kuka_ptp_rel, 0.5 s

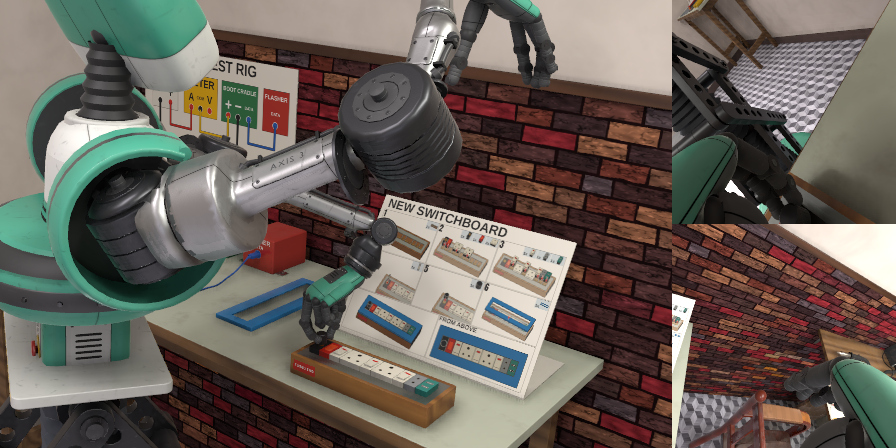R joints 122 37 -70 86 -97 105 -133, 475 -148 606, 0 0 -100, 100 0 0, 96, tips 15 -12 123, 21 106 124, 4 106 125, -13 107 122, -28 104 102. L joints 70 38 -87 70 99 -105 -146, 420 232 74, -1 -2 -100, 100 1 -1, 13, tips 15 -31 124, 24 -59 126, 6 -58 125, -10 -42 56, -22 -42 51. Torso joints 354. Base. Camera -129 -1068 744, 38 87 -31, 92 -38 6

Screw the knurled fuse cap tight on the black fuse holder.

R: PTP_REL {A1 -0.06, A2 0.04, A3 -0.01, A4 -0.08, A5 -0.02, A6 -0.06, A7 -0.11}
L: PTP_REL {A1 0.06, A2 -0.43, A3 -0.06, A4 -0.29, A5 -0.52, A6 -0.38, A7 -0.80}
L: GRIP(13.0)
L: SET_thumb({thumb_x -0.2, thumb_y 15.3, thumb_z 4.1})
L: SET_index({index_x 2.2, index_y -9.4, index_z 3.0})
L: SET_middle({middle_x 0.1, middle_y -6.3, middle_z 2.3})
